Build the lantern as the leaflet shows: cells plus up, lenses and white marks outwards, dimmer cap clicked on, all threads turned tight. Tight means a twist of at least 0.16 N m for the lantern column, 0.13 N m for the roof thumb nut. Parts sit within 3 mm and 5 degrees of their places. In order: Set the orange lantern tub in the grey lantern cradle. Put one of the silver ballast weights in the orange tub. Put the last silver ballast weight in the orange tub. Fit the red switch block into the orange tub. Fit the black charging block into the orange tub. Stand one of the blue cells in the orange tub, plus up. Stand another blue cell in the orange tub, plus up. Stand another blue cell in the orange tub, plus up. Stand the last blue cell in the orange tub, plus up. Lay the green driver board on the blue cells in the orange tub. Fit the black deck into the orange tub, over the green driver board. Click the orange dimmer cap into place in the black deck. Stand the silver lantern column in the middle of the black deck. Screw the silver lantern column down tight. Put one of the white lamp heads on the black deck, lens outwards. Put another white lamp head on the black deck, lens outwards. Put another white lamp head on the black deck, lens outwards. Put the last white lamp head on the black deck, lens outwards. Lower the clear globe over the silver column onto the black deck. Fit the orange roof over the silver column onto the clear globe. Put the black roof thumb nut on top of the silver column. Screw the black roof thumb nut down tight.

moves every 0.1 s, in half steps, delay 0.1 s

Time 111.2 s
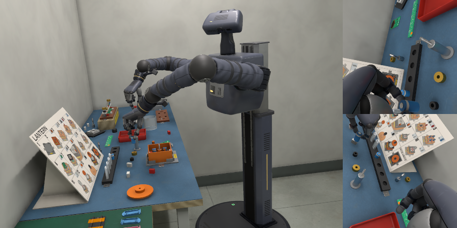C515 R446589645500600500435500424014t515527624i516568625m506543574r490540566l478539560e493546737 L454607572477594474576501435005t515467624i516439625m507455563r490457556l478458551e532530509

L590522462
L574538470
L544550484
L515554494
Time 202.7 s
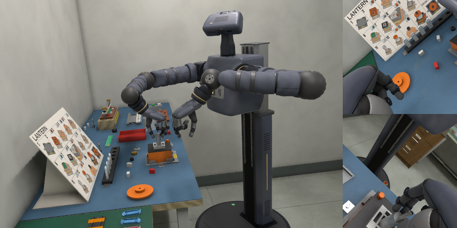C515 R477607570499600500596501527017t515531624i524563626m507563626r490540566l479539560e464556637 L506589513499600500600501499015t515474625i515432625m506457574r490460566l479461560e607548487

Rt500503500i500500499m500494499
Rt500503499i499495499m500497499
Rt501509497i499492498m499496498r500500497l501500498
R500502500500506500500t501511496i498491497
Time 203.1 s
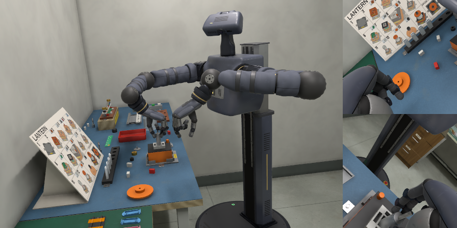C515 R477607570499600500596501526013t515533624i524562626m506560625r490540565l479539559e464556637 L506589513499600500600501499015t515474625i515432625m506457574r490460566l479461560e607548487

R500502500500522500500t501512496i498490497m500494498r500500497l501500497e492496522
R499502502500546500500m500495498r500500497l501500497
R499502502499578502500
R499502502497600500500t502512496r500500497l500500498e472496598
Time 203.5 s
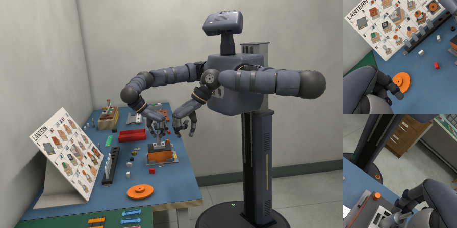C515 R477607570499600501600501492012t514533624i524561626m506559625r490540561l479539556e460556646 L506589513499600500600501499015t515474625i515432625m506457574r490460566l479461560e607548487

R499502502497610500500t502514496i498490497r500500497l500500498
R500500500498608499500t503516495i498489497m500495498l500500498
R500500500498600499500t503517495m500494498r500501498l500501498e492462579
R500502500497592500500e500434554
